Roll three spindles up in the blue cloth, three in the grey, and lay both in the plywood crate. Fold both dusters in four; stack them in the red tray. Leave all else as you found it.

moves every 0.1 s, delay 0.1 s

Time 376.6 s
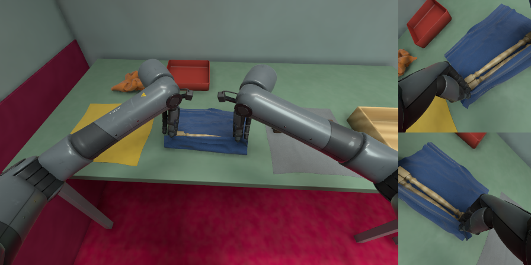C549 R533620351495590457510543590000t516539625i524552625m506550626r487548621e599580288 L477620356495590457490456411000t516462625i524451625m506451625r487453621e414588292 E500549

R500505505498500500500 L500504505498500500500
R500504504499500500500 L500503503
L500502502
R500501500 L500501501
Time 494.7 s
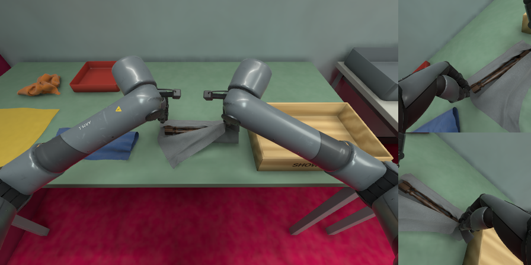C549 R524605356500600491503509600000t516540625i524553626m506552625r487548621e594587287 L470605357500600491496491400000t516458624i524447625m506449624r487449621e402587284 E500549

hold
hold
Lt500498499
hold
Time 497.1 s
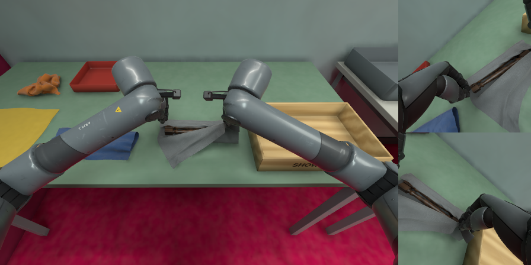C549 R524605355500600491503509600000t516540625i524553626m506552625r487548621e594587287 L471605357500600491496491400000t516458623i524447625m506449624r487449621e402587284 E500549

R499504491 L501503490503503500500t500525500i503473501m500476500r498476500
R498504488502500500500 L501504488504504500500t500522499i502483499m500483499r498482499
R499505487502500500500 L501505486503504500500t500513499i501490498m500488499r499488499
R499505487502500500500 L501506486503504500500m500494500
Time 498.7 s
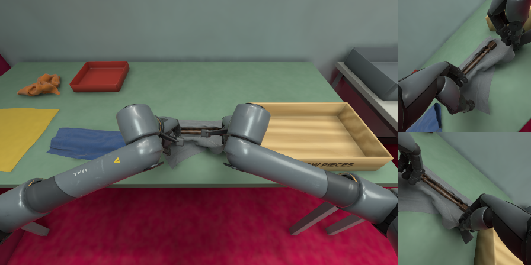C549 R523617341500600499505501600000t516540625i524553626m506552625r487548621e600594276 L478618340500600500477500403046t517485623i526422625m506422625r485422621e396593271 E500549

R500506497 L504510497
R500504498 L503507498
R500502499 L501504499
hold
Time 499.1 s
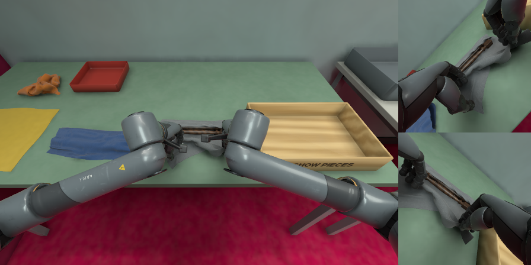C549 R523619340500600499505501600000t516540625i524553626m506552625r487548621e600594275 L480622339500600500476500403046t517485623i526422625m506422625r485422621e397595270 E500549

R500501500
L500500500
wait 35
L500501500
L500502500
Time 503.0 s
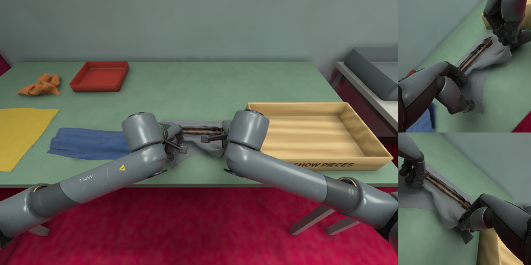C549 R523619340500600499505501600000t516540625i524553626m506552625r487548621e600595275 L480622339500600500476500403046t517485623i526422625m506422625r485422621e397595270 E500549

L501504500
L501505501
L501506501
L501507501
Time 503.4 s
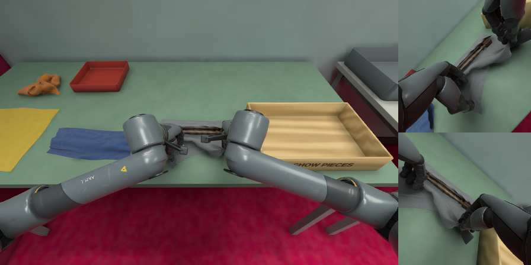C549 R523619340500600499505501600000t516540625i524553626m506552625r487548621e600595275 L480624339500600500476500403046t517485623i526422625m506422625r485422621e398596270 E500549

L501506501
L501505501
L500504500
L500503500
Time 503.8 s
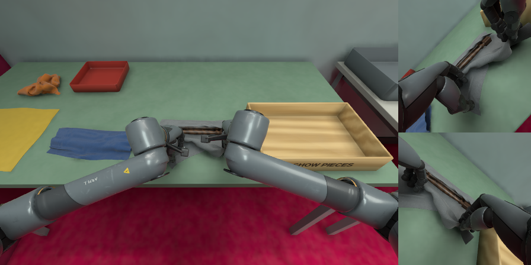C549 R523619340500600499505501600000t516540625i524553626m506552625r487548621e600595275 L481627339500600500476500403046t517485623i526422625m506422625r485422621e398597269 E500549

hold
hold
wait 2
L500501500
L500503500
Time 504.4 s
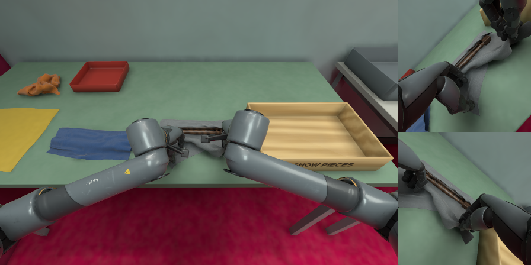C549 R523619340500600499505501600000t516540625i524553626m506552625r487548621e600595275 L481627339500600500476500403046t517485623i526422625m506422625r485422621e398597269 E500549

L500505500
L500505500
L500505500
L500505499
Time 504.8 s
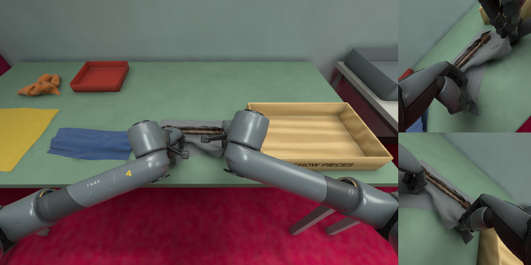C549 R523619340500600499505501600000t516540625i524553626m506552625r487548621e600595275 L481629339500600500476500403046t517485623i526422625m506422625r485422621e398597268 E500549

L500506499
hold
L500505499
L500504500
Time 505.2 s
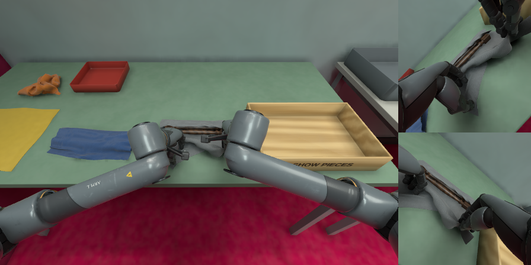C549 R523619340500600500505501600000t516540625i524553626m506552625r487548621e600595275 L481630340500600501476501403046t517485623i526422624m506422624r485422621e398598268 E500549

Lt500500501
hold
L500503499t500499501
hold
hold
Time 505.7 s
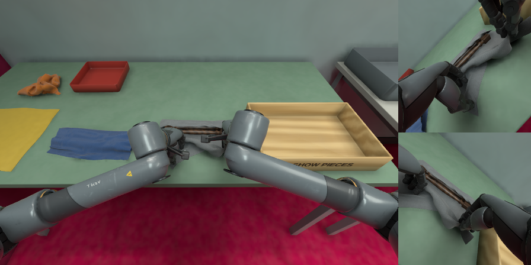C549 R523619340500600499505501600000t516540625i524553626m506552625r487548621e600595275 L481630340500600500476500403046t516484624i526422625m506422624r485422621e398598268 E500549

Lm500499501
Lt501500500
hold
hold
Lt501500499
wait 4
Lt499500500
Lm500498500
hold
hold
hold
Lt500501501m500499501
hold
hold
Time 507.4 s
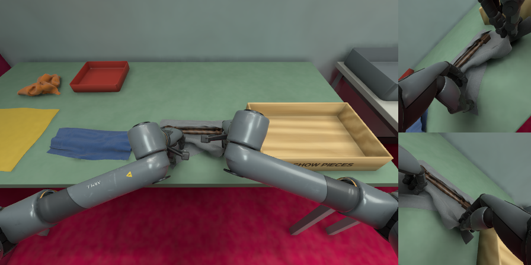C549 R523619340500600499505501600000t516540625i524553626m506552625r487548621e600595275 L481630340500600501476501403046t517484624i526422625m506422625r485422621e398598268 E500549

L499504500499501500500
hold
L499504499499500500500
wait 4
Lt500502499
hold
hold
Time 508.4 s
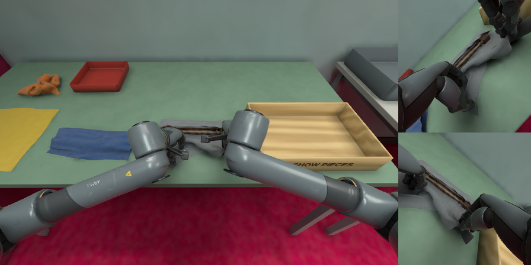C549 R523619340500600499505501600000t516540625i524553626m506552625r487548621e600595275 L481630340500600500476500403046t517484624i526422625m506422625r485422621e398598268 E500549

Lt500499500
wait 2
Li500501500
hold
Lt500499500i500502500m500501500r500502500
Lt500495500i500505500m500505500r500505500
hold
Li500505500m500505500r500505500
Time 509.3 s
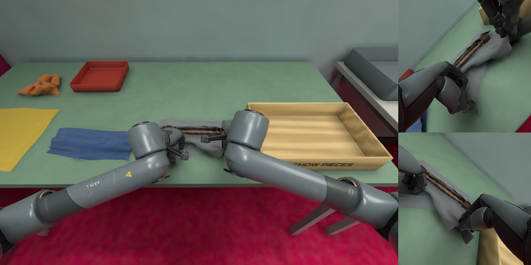C549 R523619340500600499505501600000t515540625i524553626m506552625r487548621e600595275 L481630340500600501476501403044t517483623i526423625m506423624r485424621e398598268 E500549

Lt500496500i500505500m500504500r500505500
L500503500m500504500r500505500
Lt500496500i500504500m500504500r500505500
Lt500496500i500504500m500504500r500505500
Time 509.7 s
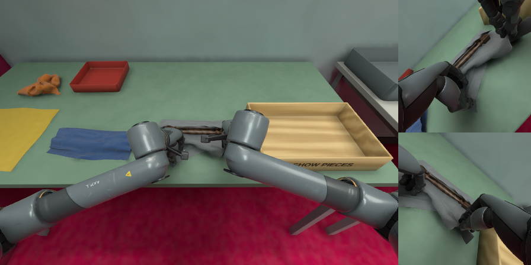C549 R523619340500600499505501600000t515540625i524553626m506552625r487548621e600595275 L481630340500600500476500403034t517479623i526429624m506429624r485430621e398598268 E500549

L499504499t500496500i500504500m500504500r500505500
Lt500496500i500504500m500504500r500505500
Lt500496500i500504500m500504500r500505500
Lt500495500i500504500m500504500r500505500
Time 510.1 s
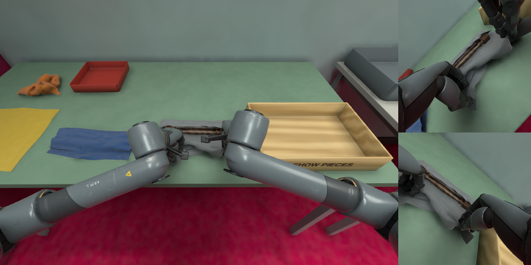C549 R523619340500600499505501600000t515540625i524553626m506552625r487548621e600595275 L481630340500600500476500403026t517476623i525433624m506434624r486436621e398598268 E500549

L500503501t500495500i500504500m500504500r500505500
Lt500495500i500504500m500504500r500505500
Lt501495500i500504500m500504500r500505500
Lt501494500i500504500m500504500r500506500
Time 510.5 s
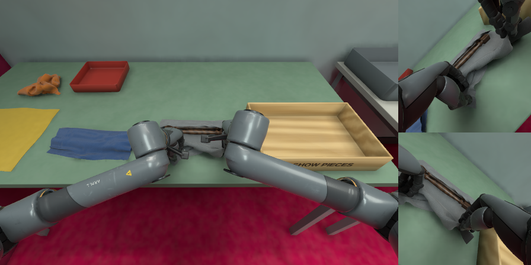C549 R523619340500600499505501600000t515540625i524553626m506552625r487548621e600595275 L481630340500600500476500403017t516472624i525438624m506439624r486443621e398598268 E500549

L499504500t501494500i500504500m500505500r501506500
Lt500493500i500504500m500505500r501506500
L499503500t500493499i500505500m500505500
Lt500492499i500505500m500505500
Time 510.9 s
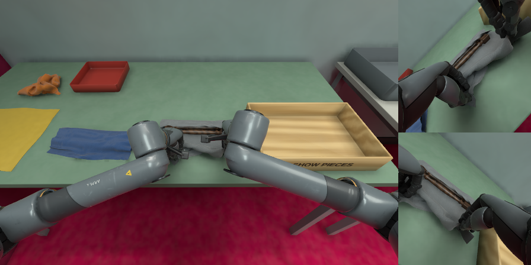C549 R523619340500600499505501600000t515540625i524553626m506552625r487548621e600595275 L481630340500600500476500403008t517468624i524443625m506445624r487450621e398598269 E500549

Lt500493499i500505500m500505500
Lt500494500i500505500m500505500r500501500
Lt500493500i500505499m500505500
Lt501495499i500503499m500502499
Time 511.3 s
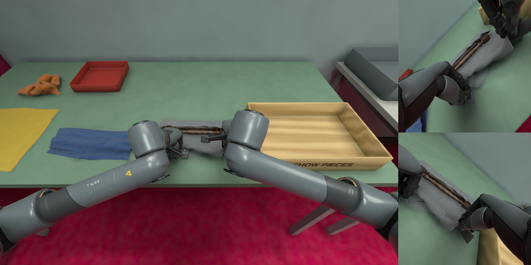C549 R523619340500600499505501600000t515540625i524553626m506552625r487548621e600595275 L481629340500600500476500403000t516463624i524448625m506449625r487452621e398597268 E500549

Lt501489497i499506498m500504498
Lt502485495i499509497m500506498
Lm500506498
L500504500
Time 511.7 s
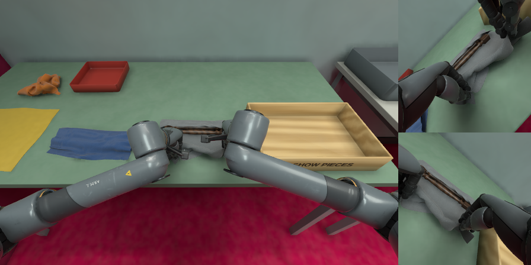C549 R523619340500600499505501600000t515540625i524553626m506552625r487548621e600595275 L481629340500600500476500403000t516463625i524449625m506450625r487453621e398597268 E500549

L500504501
hold
L500504501
L500504502
L500503502
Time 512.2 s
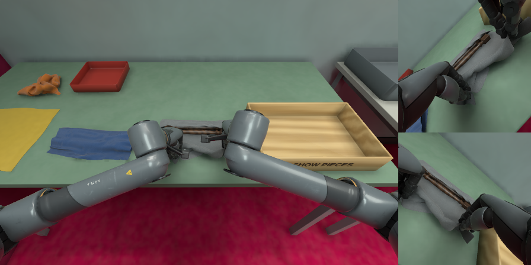C549 R523619340500600499505501600000t515540625i524553626m506552625r487548621e600595275 L481629340500600500476500403000t516463625i524450625m506451625r487453621e398598269 E500549

L499503502
L499503502
L500504502
L500504502
